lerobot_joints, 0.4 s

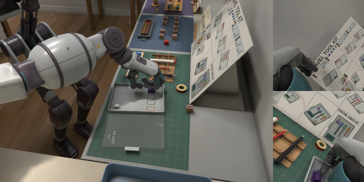R joints 109 42 -91 124 44 -64 59, 639 7 17, 2 2 -100, 85 52 3, 14, tips 24 33 133, 26 82 134, 9 54 92. L joints 87 73 -12 125 80 -104 38, 568 408 368, 0 0 -100, -100 0 0, 119, tips 21 14 152, 30 -130 154, 6 -130 154. Torso joints 349. Camera 1068 -568 643, -48 57 -66, 78 62 -3
{"right_j1.pos": 109.2, "right_j2.pos": 42.5, "right_j3.pos": -90.6, "right_j4.pos": 124.2, "right_j5.pos": 44.2, "right_j6.pos": -64.3, "right_j7.pos": 58.7, "right_grip.pos": 12, "right_thumb_x.pos": 24.2, "right_thumb_y.pos": 33.4, "right_thumb_z.pos": 133.0, "right_index_x.pos": 25.9, "right_index_y.pos": 82.1, "right_index_z.pos": 133.7, "right_middle_x.pos": 8.6, "right_middle_y.pos": 54.1, "right_middle_z.pos": 92.5, "left_j1.pos": 86.5, "left_j2.pos": 73.0, "left_j3.pos": -11.7, "left_j4.pos": 125.2, "left_j5.pos": 79.7, "left_j6.pos": -103.8, "left_j7.pos": 38.2, "left_grip.pos": 100, "left_thumb_x.pos": 21.4, "left_thumb_y.pos": 13.5, "left_thumb_z.pos": 151.9, "left_index_x.pos": 29.9, "left_index_y.pos": -129.6, "left_index_z.pos": 153.6, "left_middle_x.pos": 5.8, "left_middle_y.pos": -130.1, "left_middle_z.pos": 154.5, "t1.pos": 349.3}

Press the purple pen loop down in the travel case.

{"right_j1.pos": 111.4, "right_j2.pos": 40.4, "right_j3.pos": -90.3, "right_j4.pos": 126.8, "right_j5.pos": 45.6, "right_j6.pos": -68.8, "right_j7.pos": 62.3, "right_grip.pos": 16, "right_thumb_x.pos": 24.2, "right_thumb_y.pos": 31.4, "right_thumb_z.pos": 133.0, "right_index_x.pos": 24.9, "right_index_y.pos": 87.6, "right_index_z.pos": 137.5, "right_middle_x.pos": 8.6, "right_middle_y.pos": 54.1, "right_middle_z.pos": 92.3, "left_j1.pos": 86.6, "left_j2.pos": 73.1, "left_j3.pos": -11.6, "left_j4.pos": 125.2, "left_j5.pos": 79.9, "left_j6.pos": -103.8, "left_j7.pos": 38.2, "left_grip.pos": 100, "left_thumb_x.pos": 21.4, "left_thumb_y.pos": 13.5, "left_thumb_z.pos": 151.9, "left_index_x.pos": 29.9, "left_index_y.pos": -129.6, "left_index_z.pos": 153.6, "left_middle_x.pos": 5.8, "left_middle_y.pos": -130.1, "left_middle_z.pos": 154.5, "t1.pos": 348.3}
